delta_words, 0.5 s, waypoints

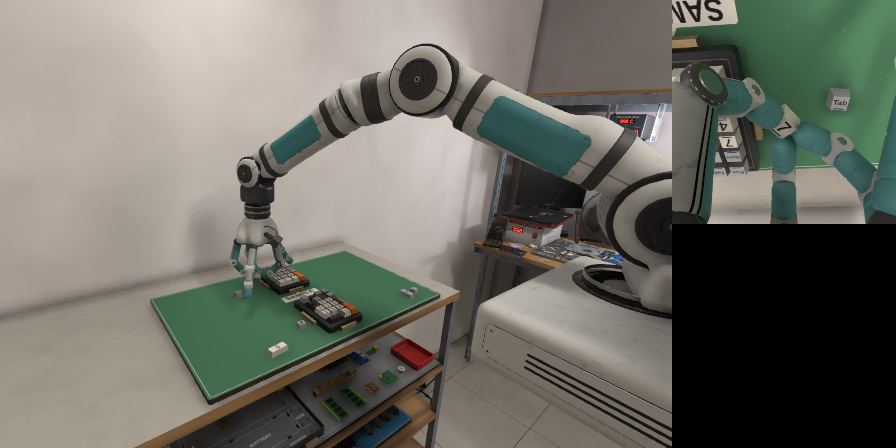R -173 358 771, 0 100 1, -95 -1 31, 15, tips 0 -15 133, 102 -33 138, 9 12 133, -9 12 133, -103 -34 138. Base. Camera 415, 1 27 96, 100 -4 0

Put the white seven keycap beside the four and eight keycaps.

R right 61 up 3 near 40 cw 52 close 15t500502499i499500500m498498498r502498499l496499497
